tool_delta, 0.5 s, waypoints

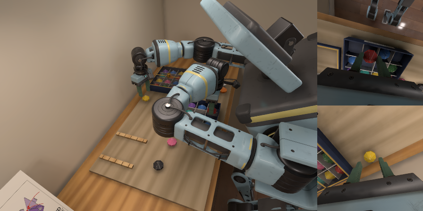R -131 625 855, -1 100 0, -63 0 -78, 49. L 191 609 668, 1 100 0, -36 0 -93, 38. Base. Camera 693, -6 65 76, 100 9 0

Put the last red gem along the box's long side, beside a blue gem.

R499500531500500500500 L500501527500500501498 B500500500
